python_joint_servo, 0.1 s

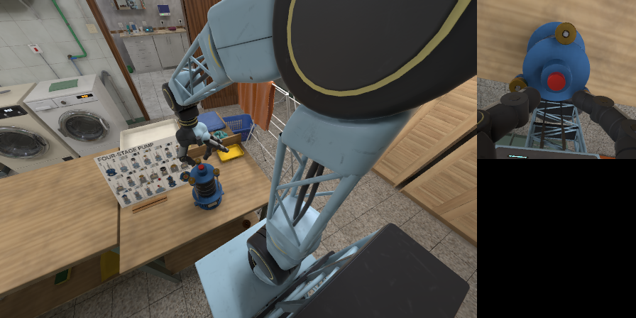R joints -7 -3 2 124 0 59 95, 488 70 1138, -1 0 -100, 8 -100 0, 35, tips 0 -30 176, 30 124 157, 0 28 178, -30 119 162. Torso joints 480. Base. Camera 8 162 1631, 58 -35 -73, -51 -86 0
arm.servo_j([-0.127, -0.045, 0.035, 2.170, -0.001, 1.025, 1.653])
arm.gripper.move(0.035)
arm.move_thumb(0.000, -0.030, 0.176)
arm.move_index(0.030, 0.124, 0.157)
arm.move_middle(0.000, 0.028, 0.178)
arm.move_ring(-0.030, 0.119, 0.162)
torso.move(0.480)
base.move(0.000, 0.000, 0.000)

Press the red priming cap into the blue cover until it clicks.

arm.gripper.move(0.036)
arm.move_index(0.030, 0.125, 0.157)
arm.move_middle(0.000, 0.029, 0.178)
arm.move_ring(-0.030, 0.124, 0.158)
